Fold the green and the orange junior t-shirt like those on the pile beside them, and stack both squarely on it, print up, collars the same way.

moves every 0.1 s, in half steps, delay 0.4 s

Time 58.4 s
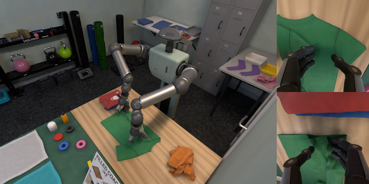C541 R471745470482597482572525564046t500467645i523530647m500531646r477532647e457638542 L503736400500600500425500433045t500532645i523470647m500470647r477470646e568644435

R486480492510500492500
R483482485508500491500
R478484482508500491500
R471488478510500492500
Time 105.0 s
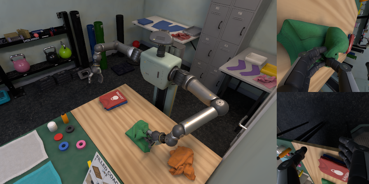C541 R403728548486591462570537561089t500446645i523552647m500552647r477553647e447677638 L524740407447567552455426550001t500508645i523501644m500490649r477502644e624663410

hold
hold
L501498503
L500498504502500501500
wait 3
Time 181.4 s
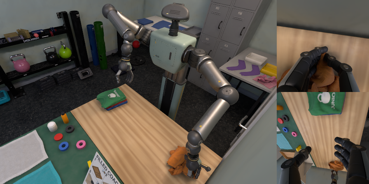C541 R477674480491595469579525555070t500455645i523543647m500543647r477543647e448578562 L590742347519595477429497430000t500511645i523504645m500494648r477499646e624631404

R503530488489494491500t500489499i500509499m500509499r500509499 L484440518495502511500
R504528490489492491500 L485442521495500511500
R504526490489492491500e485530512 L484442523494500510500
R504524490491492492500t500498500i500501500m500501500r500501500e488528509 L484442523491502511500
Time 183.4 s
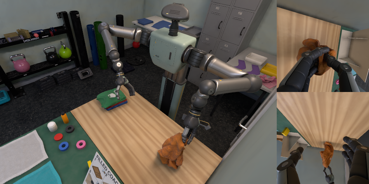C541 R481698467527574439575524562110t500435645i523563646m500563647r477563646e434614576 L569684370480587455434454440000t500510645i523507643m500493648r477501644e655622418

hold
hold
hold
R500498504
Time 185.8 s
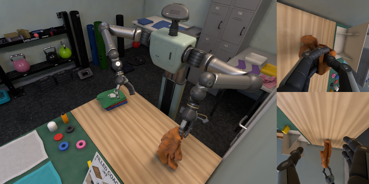C541 R480695468529572437575524562110t500435645i523563646m500563647r477563646e434614579 L563674375473584453437447443000t500510645i523507643m500493649r477501645e654621417

R499478506 L468452532495502511500t500486494i500502499m500513495
R499480506497500498500 L468452532495502511500t500485492m500514494r500504498
R499480506 L468454532495502509500t500484492i500502499e479468492
R497480505498500496500 L467454531495502509500e476464493
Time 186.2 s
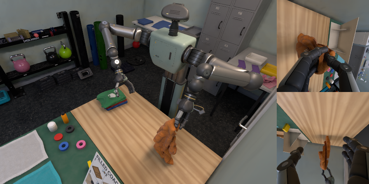C541 R480690468531570436575524562110t500435645i523563646m500563647r477563646e435612583 L556664381466579450441440446000t500510645i523505645m500493649r477499645e651616416

R497480505 L467454531495502511500e482468496
R497480505497498498500 L466456533496504510500e479466496
R500480504497498498500 L466456533496504510500e477458500
R500480504497500498500 L466456533496502510500e479450504
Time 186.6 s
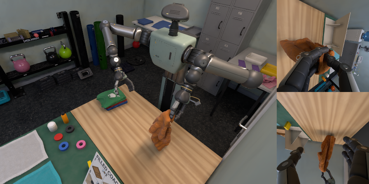C541 R479686469532569435575524561110t500435645i523563646m500563647r477563646e435612586 L548654387459574447445434450000t500510645i523507643m500493649r477501644e647610414

R497478505497500498500 L466454533497502512500e479446511
R497480505 L466456533498502511500e479446511
R497480505498500499500 L466458533496502510500e478444512
R500482504498500496500 L468462529496502510500e477452511
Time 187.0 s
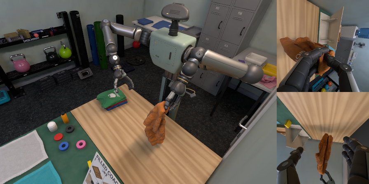C541 R478682470534567434575523561110t500435645i523563646m500563647r477563646e436611589 L540644394453570446449428453000t500510645i523507643m500493649r477501644e643601415

R500486504 L473468525498502508500
R498488503498500499500 L480474521499502506500
R501490503 L487482513498502503500
L496490507
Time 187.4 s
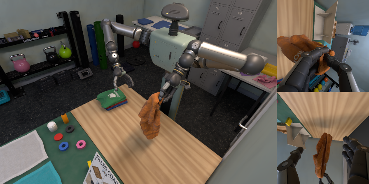C541 R477678470534565432576523561110t500435645i523563646m500563647r477563646e437611591 L533635400447564445454423455000t500510645i523507643m500493649r477501644e639589417

L501496503499500502500
hold
hold
hold
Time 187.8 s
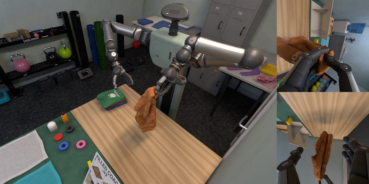C541 R477676471535564432576523561110t500435645i523563646m500563647r477563646e437611593 L528630404444562444456421457000t500510645i523507643m500493649r477501644e636586418

hold
hold
hold
hold
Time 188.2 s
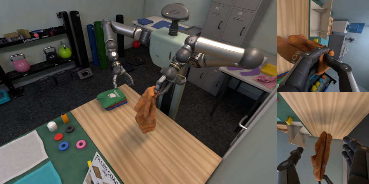C541 R477676471535564432576523561110t500435645i523563646m500563647r477563646e437611593 L528630404444561444456421457000t500510645i523507643m500493649r477501644e636586418

hold
hold
hold
hold
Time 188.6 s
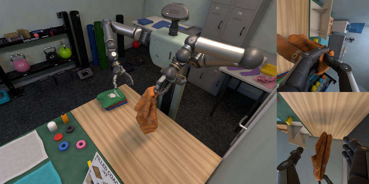C541 R477676471535564432576523561110t500435645i523563646m500563647r477563646e437611593 L528630404444561444456421457000t500510645i523507643m500493649r477501644e636586418

hold
hold
hold
hold
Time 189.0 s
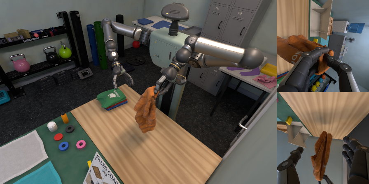C541 R477676471535564432576523561110t500435645i523563646m500563647r477563646e437611593 L528630404444561444456421457000t500510645i523507643m500493649r477501644e636586418

hold
hold
hold
hold
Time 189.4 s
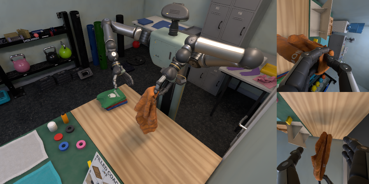C541 R477676471535564432576523561110t500435645i523563646m500563647r477563646e437611593 L528630404444561444456421457000t500510645i523507643m500493649r477501644e636586418

hold
hold
hold
hold
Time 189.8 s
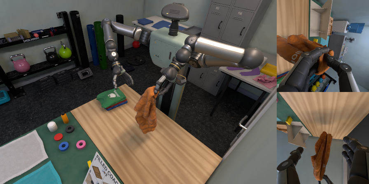C541 R477676471535564432576523561110t500435645i523563646m500563647r477563646e437611593 L528630404444561444456421457000t500510645i523507643m500493649r477501644e636586418

hold
hold
hold
R503502499503504495500t500502500i500498500m500498500r500498500
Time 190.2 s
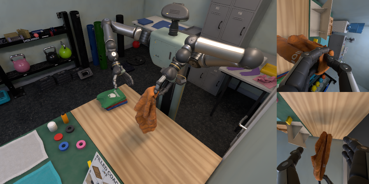C541 R477676471535564432576523561110t500435645i523563646m500563647r477563646e437611593 L528630404444561444456421457000t500510645i523507643m500493649r477501644e636586418

R503504495506508487500t500506500i500494500m500495500r500494500
R505508491509514482500t500509500i500491500m500491500r500491500
R508512491512520477500t500511500i500489500m500489500r500489500
R509512489513520475500i500489500m500489500r500489500
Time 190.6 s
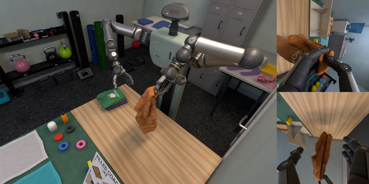C541 R477676471535564432577521560110t500435645i523563646m500563647r477562646e437611592 L528630404444561444456421457000t500510645i523507643m500493649r477501644e636586418

R507512488512520472500t500507500i500489500m500489500r500489500
R507514488512522472500t500506500i500489500m500489500r500489500
R508514491513520475500t500507500i500489500m500488500r500489500
R509512489513520475500t500508500i500488500m500488500r500488500e495502481
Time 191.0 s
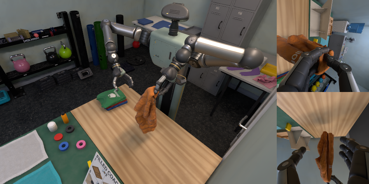C541 R479678468537564432586503550088t500445645i523551646m500551646r477551646e436612589 L528630404444561444456421457000t500510645i523507643m500493649r477501644e636586418

R509512489514520473500t500509500i500488500m500488500r500488500e495502481
R507512488514520473500t500509500i500494500m500494500r500494500e495508481
R509514489513520475500t500509500i500495500m500495500r500495500e495512481
R510514487513522475500t500510500i500496500m500496500r500496500e495512481
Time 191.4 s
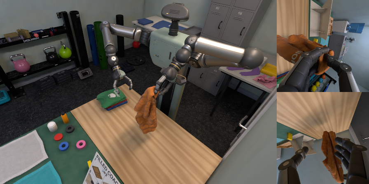C541 R480682465539562433592480535068t500452645i523538646m500538646r477538646e435614585 L528630404444561444456421457000t500510645i523507643m500493649r477501644e636586418

R508514486511522474500t500511500r500497500e496514483
R507514488511520474500t500504500i500497500m500497500r500497500
R509512489514520473500i500499500m500499500r500499500
R510512487514520473500t500502500
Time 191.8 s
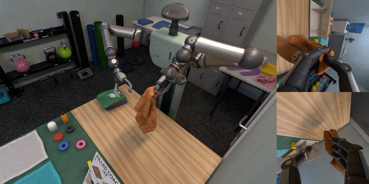C541 R482685462541561433590459517050t500462645i523530646m500530647r477530646e434616581 L528630404444561444456421457000t500510645i523507643m500493649r477501644e636586418

R508516486516520474500t500504499i500499500m500498500r500499500
R508516486516520474500t500510498i500496499m500496499r500496499
R510514487516520474500t500502500i500501500m500501500r500501500
R509514489516518474500m500502500
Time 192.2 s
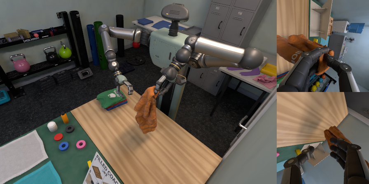C541 R483688459543560432581441499043t500467645i523528646m500528647r477528646e434619577 L528630404444561444456421457000t500510645i523507643m500493649r477501644e636587418

R510514487516518474500e500508474
R508516486516518474500i500501500r500501500
R508514486516520474500
R511516486516520474500
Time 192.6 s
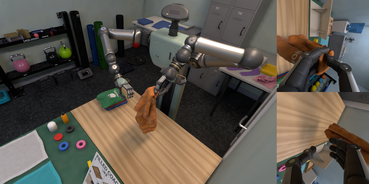C541 R485692456545559433566428480038t500471645i523527646m500527646r477527646e433622573 L528630404444561444456421457000t500510645i523507643m500493649r477501644e636587418

R509514485514518473500
R510516487514518473500
R508514486516520474500
R508514486516518474500
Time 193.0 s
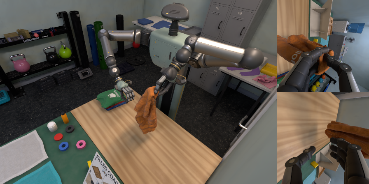C541 R487695452546559433547420462040t500470645i523528646m500528646r477528646e433625568 L528631404444561444456421457000t500510645i523507643m500493649r477501644e636586418

R510514487516518474500
R511514486516520474500e503516480
R510514487516520474500
R510512487516518474500
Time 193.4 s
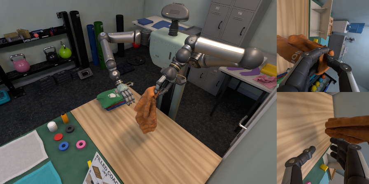C541 R489699448549557434524418448040t500470645i523528646m500528646r477528646e433630565 L528630404444561444456421457000t500510645i523507643m500493649r477501644e636586418

R510512487517516476500
R508510486517518476500
R508510486517518476500
R508510486519518474500
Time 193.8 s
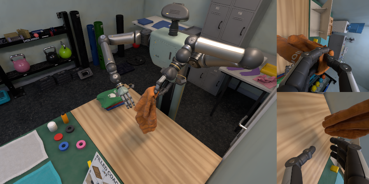C541 R491702445550555433499423436040t500470645i523528646m500528646r477528646e434634561 L528630404444561444456421457000t500510645i523507643m500493649r477501644e636586418

R510512487519516474500
R510512487517516476500e505514480
R508510486517518476500e505512480
R508508486517518476500
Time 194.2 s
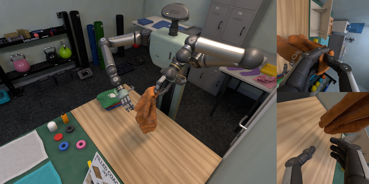C541 R493705442552555434476435428040t500470645i523528646m500528646r477528646e435638558 L528630404444561444456421457000t500510645i523507643m500493649r477501644e636586418

R510510487519516474500
R510512487519516474500
R508508486517518476500
R510508487517518476500
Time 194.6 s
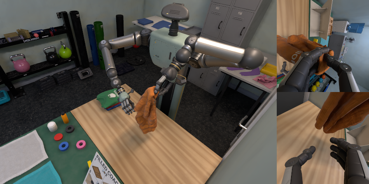C541 R495707438554553435455452424040t500470645i523528646m500528646r477528646e436642554 L528630404444561444456421457000t500510645i523507643m500493649r477501644e636586418

R508508486517518476500
R509508489516514477500
R508506491514512481500
R506504494509510485500
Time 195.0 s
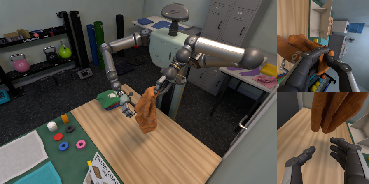C541 R497710435556552435438474426040t500470645i523528646m500528646r477528646e438647552 L528630404444561444456421457000t500510645i523507643m500493649r477501644e636586418

R505502496506508490500e504504490
R503500499503504495500
hold
hold
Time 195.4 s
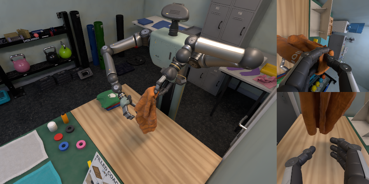C541 R498712432557550435428491431040t500470645i523528646m500528646r477528646e439651550 L528630404444561444456421457000t500510645i523507643m500493649r477501644e636586418

hold
R507500497498500499500t500504500i500497500m500497500r500497500
R512500488t500502499i500499500m500499500r500499500
R520500479498500496500t500508498i500497499m500497499r500497499
R524500473494500494500t500502500i500498500m500498500r500498500
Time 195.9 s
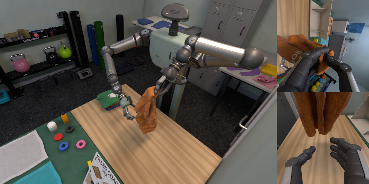C541 R499712432557550435427494432040t500470645i523528646m500528646r477528646e439650549 L528630404444561444456421457000t500510645i523507643m500493649r477501644e636586418

R525502471494498494500t500503500i500499500m500499500r500499500
R527502472494498494500t500508499i500496500m500496500r500496500
R528502473494500494500t500499501i500499501m500499501r500499501
R528502473494500494500t500503499i500498500m500498500r500498500
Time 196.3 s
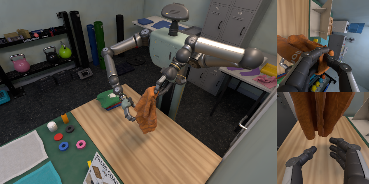C541 R502712427559547434427495432032t500475644i523525646m500525646r477525646e441653545 L528630404444561444456421457000t500510645i523507643m500493649r477501644e636586418

R527504475t500496501i500501501m500501501r500501501e518510467
R527504475
R526504476
R523504481
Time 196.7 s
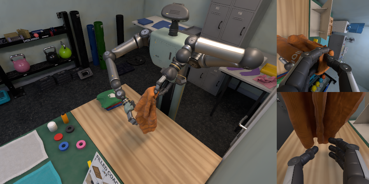C541 R508713420561541433427495431028t500478644i523524646m500524647r477524647e446658539 L528630404444561444456421457000t500510645i523507643m500493649r477501644e636586418

R516502486
R512502491
hold
hold
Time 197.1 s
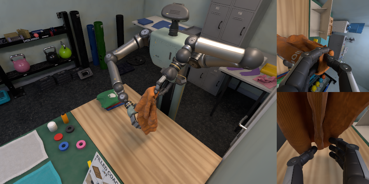C541 R514715415561541433428495431032t500475645i523525647m500525647r477525647e449659533 L528630404444561444456421457000t500510645i523507643m500493649r477501644e636586418

hold
hold
hold
hold
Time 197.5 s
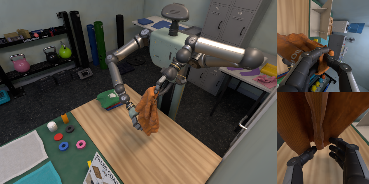C541 R516715413561541432427495431032t500475645i523525647m500525647r477525647e450660532 L528630404444561444456421457000t500510645i523507643m500493649r477501644e636586418

hold
hold
hold
hold
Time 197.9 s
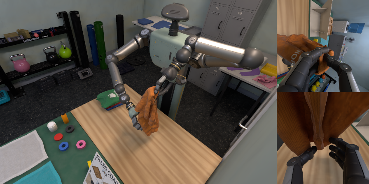C541 R516715413561541432427495431032t500475645i523525647m500525647r477525647e450660532 L528630404444561444456421457000t500510645i523507643m500493649r477501644e636586418

R502498501498496496500
R503498499495490492500
R507498497494486491500
R508498495490482489500
R508500495490480486500
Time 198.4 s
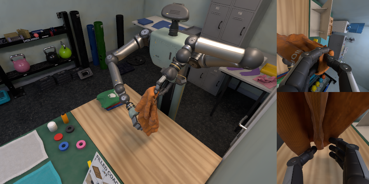C541 R516715413562540433428496431032t500475645i523525647m500525647r477525647e451661532 L528630404444561444456421457000t500510645i523507643m500493649r477501644e636586418

R509500494490480486500
R509500494491480488500
R509500494491480488500
R508498495491482488500
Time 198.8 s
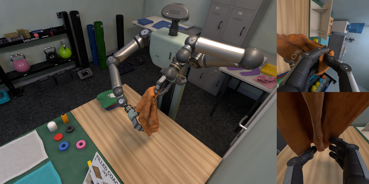C541 R517715412574530440437497422032t500475645i523525647m500525647r477525647e454663528 L528630404444561444456421457000t500510645i523507643m500493649r477501644e636586418

R507498497493484489500
R506498499495488492500
R504498500496492495500
hold
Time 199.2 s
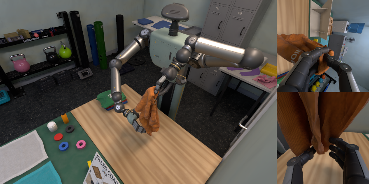C541 R519715410584519449449497414032t500475645i523525647m500525647r477525647e461665520 L528630404444561444456421457000t500510645i523507643m500493649r477501644e636586418

hold
hold
hold
hold
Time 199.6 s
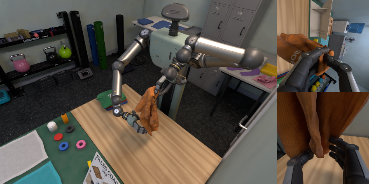C541 R520715409588514455455497411032t500475645i523525647m500525647r477525647e465666516 L528630404444561444456421457000t500510645i523507643m500493649r477501644e636586418

hold
hold
hold
hold
hold
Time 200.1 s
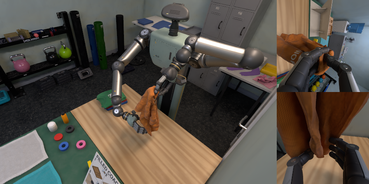C541 R520715409588514455454497411032t500475645i523525647m500525647r477525647e465666516 L528630404444561444456421457000t500510645i523507643m500493649r477501644e636586418

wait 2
R500498504t500503500i500496500m500496500r500496500
Rt500505500i500494500m500494500r500494500
R501498506t500505500i500494499m500494499r500494499
R500498507t500505500i500494499m500494499r500494499
R500498507t500505500i500494500m500494500r500494500
Rt500505500
R501498506t500505500i500495500m500495500r500495500
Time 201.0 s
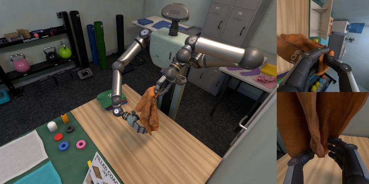C541 R520715410588514455454497411024t500478645i523520647m500520647r477520647e465666517 L528630404444561444456421457000t500510645i523507643m500493649r477501644e636586418

R500498507t500505500i500494500m500494500r500494500
R500498507t500505500i500494500m500494500r500494500
Rt500505500i500495500m500494500r500495500
Rt500505500i500494500m500494500r500494500
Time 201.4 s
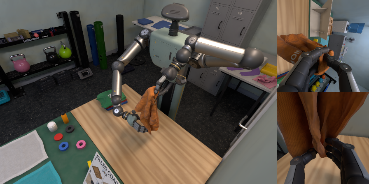C541 R520715410588514454454497411013t500484645i523514647m500514647r477514647e464666517 L528630404444561444456421457000t500510645i523507643m500493649r477501644e636586418

Rt500505500i500494500m500494500r500494500
Rt500506499i500494499m500493499r500494499
Rt500507499i500494499m500492498r500494499
Rt500506498i500497499m500494498r500498499
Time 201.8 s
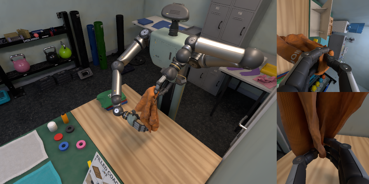C541 R520715411588514454454497411002t500488645i523508647m500508647r477507647e464666518 L528630404444561444456421457000t500510645i523507643m500493649r477501644e636586418

Rt500512495i500495498m500490496r500496498
Rt500518491i500492496m500487494r500493497
Rt500518491m500486494
hold
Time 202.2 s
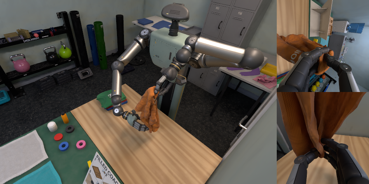C541 R520715411588514455454497411001t500489646i523502647m500508649r477501646e464666518 L528630404444561444456421457000t500510645i523507643m500493649r477501644e636586418

hold
R495496511502504501500
R488492519502508504500
R480488528506512506500
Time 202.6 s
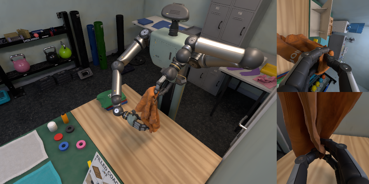C541 R520715411588514454454497411000t500492645i523499645m500510649r477495644e464666518 L528630404444561444456421457000t500510645i523507643m500493649r477501644e636586418

R476486532507516507500e452484551
R473486535506518509500
R475484536508518510500
R476484535509518508500
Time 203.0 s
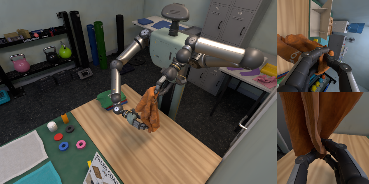C541 R518714414585517450450498414000t500493645i523498645m500510650r477494643e458665524 L528631404444561444456421457000t500510645i523507643m500493649r477501644e636586418

R476486535509518508500
R478488531507516507500
R480488525506512506500
R486492519504510505500
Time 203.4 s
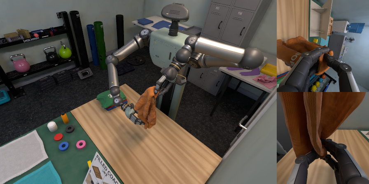C541 R512712420576526440438499422000t500493644i523497644m500511650r477494643e448662536 L528630404444561444456421457000t500510645i523507643m500493649r477501644e636586418

R491494515502508504500
R496496510
hold
hold
